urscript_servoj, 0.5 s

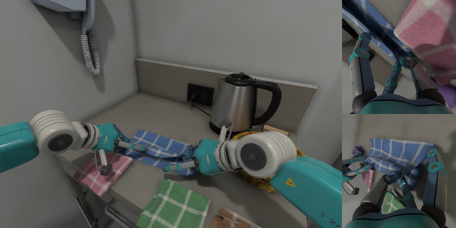R joints 28 3 -41 73 -146 43 -8, 476 73 170, 38 64 -66, -50 -46 -73, 0, tips 0 -2 124, 75 0 122, 0 6 127, -75 0 122. L joints 6 34 -26 97 21 -38 21, 495 278 166, 72 -23 -65, -65 12 -75, 0, tips 0 8 126, 75 0 122, 0 0 125, -75 0 122. Torso joints 521. Base. Head 17 32. Camera 162 27 507, 81 25 -52, 30 -95 0
servoj([0.4840, 0.0469, -0.7234, 1.2704, -2.5434, 0.7560, -0.1422]) # right
rq_move(255) # right
set_thumb([0.000, -0.002, 0.124]) # right
set_index([0.075, 0.000, 0.122]) # right
set_middle([0.000, 0.006, 0.127]) # right
set_ring([-0.075, 0.000, 0.122]) # right
servoj([0.1066, 0.5992, -0.4619, 1.6976, 0.3665, -0.6685, 0.3667]) # left
rq_move(255) # left
set_thumb([0.000, 0.008, 0.126]) # left
set_index([0.075, 0.000, 0.122]) # left
set_middle([0.000, 0.000, 0.125]) # left
set_ring([-0.075, 0.000, 0.122]) # left
set_torso([0.521])
set_base([0.000, 0.000, 0.0000])
set_head([0.3014, 0.5504])

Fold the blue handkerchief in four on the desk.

servoj([0.4801, 0.0482, -0.7250, 1.2722, -2.5440, 0.7547, -0.1427]) # right
set_thumb([0.000, 0.013, 0.114]) # right
set_index([0.077, 0.000, 0.121]) # right
set_middle([0.000, -0.022, 0.109]) # right
set_ring([-0.077, 0.000, 0.121]) # right
servoj([0.1073, 0.6040, -0.4659, 1.7028, 0.3758, -0.6890, 0.3683]) # left
set_thumb([0.000, -0.012, 0.113]) # left
set_index([0.077, 0.000, 0.121]) # left
set_middle([0.000, 0.022, 0.111]) # left
set_ring([-0.077, 0.000, 0.121]) # left
set_base([0.000, 0.000, -0.0006])
